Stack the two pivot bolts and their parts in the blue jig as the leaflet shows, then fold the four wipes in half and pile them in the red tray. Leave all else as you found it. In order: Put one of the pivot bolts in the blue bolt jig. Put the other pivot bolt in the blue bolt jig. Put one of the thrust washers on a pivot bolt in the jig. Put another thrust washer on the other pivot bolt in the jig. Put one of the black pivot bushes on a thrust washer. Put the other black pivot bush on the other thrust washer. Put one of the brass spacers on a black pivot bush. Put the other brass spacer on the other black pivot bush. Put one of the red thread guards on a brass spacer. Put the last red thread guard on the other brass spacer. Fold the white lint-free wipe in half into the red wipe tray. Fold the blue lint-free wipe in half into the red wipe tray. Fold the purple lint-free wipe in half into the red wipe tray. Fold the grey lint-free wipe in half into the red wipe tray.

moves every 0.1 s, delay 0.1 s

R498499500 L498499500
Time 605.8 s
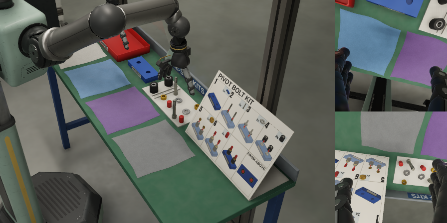C540 R511737578499600500432499573126t500425645i523574647m500574647r477574647e457646528 L445743669500600500568500426126t500576645i523426647m500426647r477426647e378651700

L497499503500499500500
L495500507500497500500
L492500513500494500500
L490500518500492500500
L486501526500489500500
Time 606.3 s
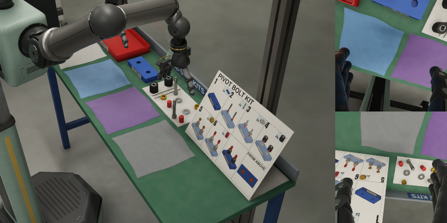C540 R511737578499600500432499573126t500425645i523574647m500574647r477574647e457646528 L443744673500600500572500431126t500576645i523426647m500426647r477426647e377652702

L483502532500485500500
L481502536500483500500
L480502538500483500500e479501520
L480502537500484500500e479495514
L481501537500484500500e479496513
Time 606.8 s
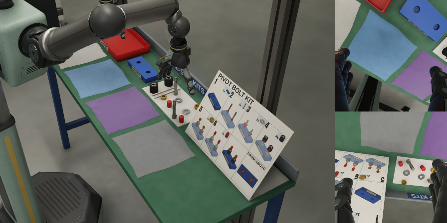C540 R511737578499600500432499573126t500425645i523574647m500574647r477574647e457646528 L434745692500600500589500454126t500576645i523426647m500426647r477426647e366653713

L481501538500483500500
L481502538500483500500
L481502537501483500500
L481502537501483500500
L481502538500483500500
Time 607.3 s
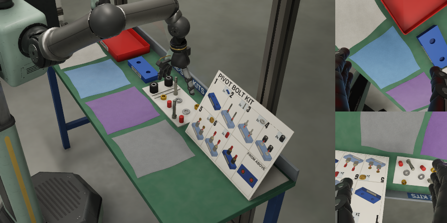C540 R511737578499600500432499573126t500425645i523574647m500574647r477574647e457646528 L425746712500600500599500484126t500576645i523426647m500426647r477426647e354653722

L481502537500484500500
L480502538500483500500
L481501537500483500500
L481501537500484500500e487503506
L481502538501483500500
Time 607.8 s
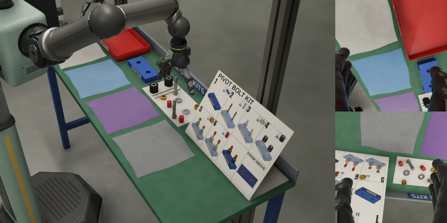C540 R511737578499600500432499573126t500425645i523574647m500574647r477574647e457646528 L415748733500600499599500516126t500576645i523426647m500426647r477426647e343657729

L481501537501483500500
L481502536500483501500
L483502533500485500500
L486501527500488500500
L489500520501491500500
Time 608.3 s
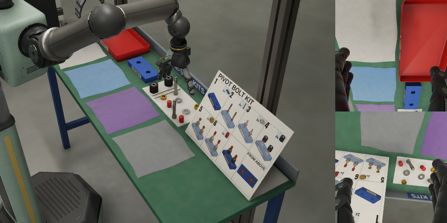C540 R511737578499600500432499573126t500425645i523574647m500574647r477574647e457646528 L406749752500600499590500545126t500576645i523426647m500426647r477426647e336660732

L492500513501494500500
L495500506
L498500502500499500500
hold
hold
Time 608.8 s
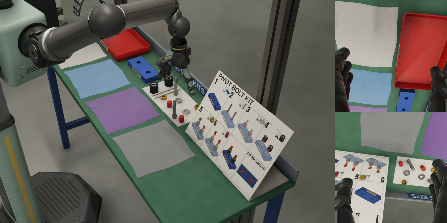C540 R511737578499600500432499573126t500425645i523574647m500574647r477574647e457646528 L403749757500600500586500551126t500576645i523426647m500426647r477426647e335661733

hold
hold
L498499499
L497498499
hold
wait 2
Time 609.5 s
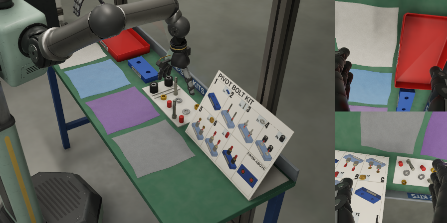C540 R511737578499600500432499573126t500425645i523574647m500574647r477574647e457646528 L403749757500600500586500551126t500576645i523426647m500426647r477426647e334661733

hold
R499499499
R498499497501502500500
R498499495501503500500
R498500493502504500500
R498501492502505501500e498502494
R497502491503505501500e498502494
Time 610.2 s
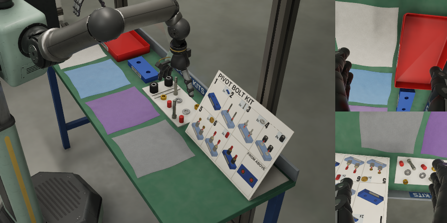C540 R511738576499600503435497576126t500425645i523574647m500574647r477574647e457648526 L403749757500600500586500551126t500576645i523426647m500426647r477426647e334661733

R497502491503506501500
R496503490503507502500
R495504489504508502500
R494506490505509502500e496510487
R494507491505509503500
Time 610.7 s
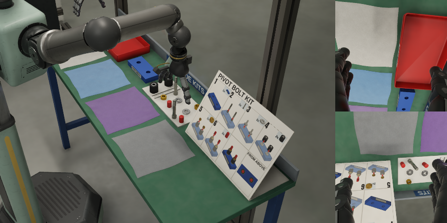C540 R509740571496599510446490584126t500425645i523574647m500574647r477574647e454652519 L403749757500600500586500551126t500576645i523426647m500426647r477426647e334661733

R493508492505509504500
R492510494506509504500
R491512495507509505500
R490513498507509506500
R489514501507509506500
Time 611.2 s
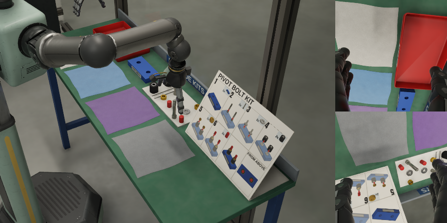C540 R506746568490597522462476590126t500425645i523574647m500574647r477574647e452660510 L403749757500600500586500551126t500576645i523426647m500426647r477426647e334661733

R487515505507509506500e500523489
R487515510507508507500e502526490
R486516513507507508500e504529492
R486516517507506509500e506529494
R485514521507506509500e507529497
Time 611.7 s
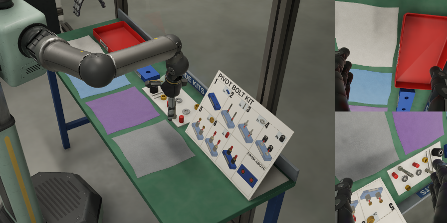C540 R500754572483592535479462590126t500425645i523574647m500574647r477574647e451672504 L403749757500600500586500551126t500576645i523426647m500426647r477426647e334661733

R484513525507505509500e508529499
R484512528507503509500e510528502
R483510531506502509500e512526505
R483508533505501509500e515527509
R483506534504500509500e516524513
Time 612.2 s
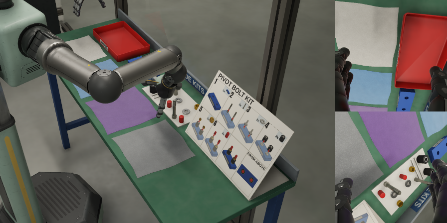C540 R491761589470582549495448585126t500425645i523574647m500574647r477574647e455687504 L403749757500600500586500551126t500576645i523426647m500426647r477426647e334661733

R483503535503500508500
R484502535502500507500
R490500534500501505500e517515519
R497500533498502503500e518512522
R502500532496503501500e519505524
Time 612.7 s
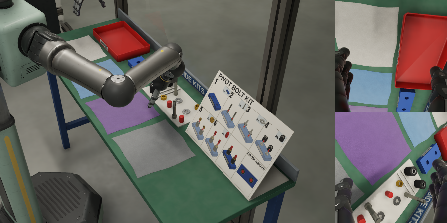C540 R484763606460576551502445583126t500425645i523574647m500574647r477574647e464697512 L403749757500600500586500551126t500576645i523426647m500426647r477426647e334661733

R504499528495503499500e518500524
R504498525494503498500e516495524
R502498521494501497500e516492523
R502498516493501496500e513490522
R504497512493501496500e512487520
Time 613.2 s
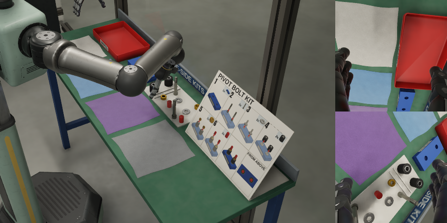C540 R487763621464582544505454589126t500425645i523574647m500574647r477574647e472696524 L403749757500600500586500551126t500576645i523426647m500426647r477426647e334661733

R506496510493501495500e510485521
R508495507492501494500e509482521
R509493505492502493500e507480520
R510491502493502493500e505481516
R511491499492502493500e504479514
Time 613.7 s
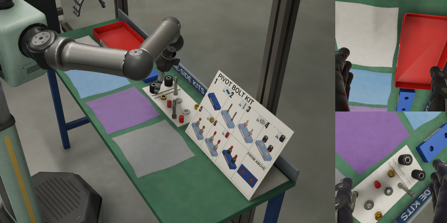C540 R492761625474591533503467594126t500425645i523574647m500574647r477574647e477688533 L403749757500600500586500551126t500576645i523426647m500426647r477426647e334661733

R511491495492502493500e502478513
R511492492492502493500e501481511
R509492488492501493500e499480508
R508492485492500494500e498480507
R507492483493500495500e497481505
